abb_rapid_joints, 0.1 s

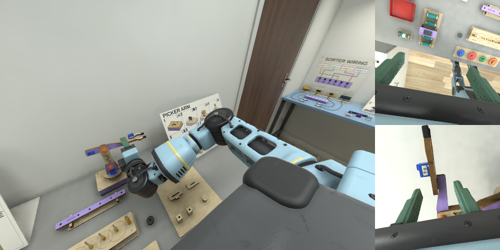R joints 95 23 -114 104 -16 -87 24, 596 -90 190, 100 -2 0, 0 1 -100, 56. L joints 5 128 24 102 130 -93 24, 373 400 418, 0 0 -100, 0 -100 0, 110. Torso joints 494. Base. Head -37 35. Camera 116 -53 579, 66 -49 -57, -60 -80 0
T_ROB_R: MoveAbsJ [95.1,23.4,-113.8,103.8,-16.3,-86.9,24.5], vmax, fine, tool0;
T_ROB_R: g_MoveTo 55.8;
T_ROB_L: MoveAbsJ [4.6,128.4,24.5,101.6,129.7,-93.0,24.2], vmax, fine, tool0;
T_ROB_L: g_MoveTo 110.0;
Set_torso [493.7];
Set_base [0.0,0.0,0.0];
Set_head [-36.7,34.9];

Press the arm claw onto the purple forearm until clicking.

T_ROB_R: MoveAbsJ [96.3,22.7,-114.2,100.2,-15.5,-83.3,25.6], vmax, fine, tool0;
T_ROB_L: MoveAbsJ [5.1,128.4,24.5,101.6,129.8,-93.3,24.2], vmax, fine, tool0;
Set_torso [492.4];
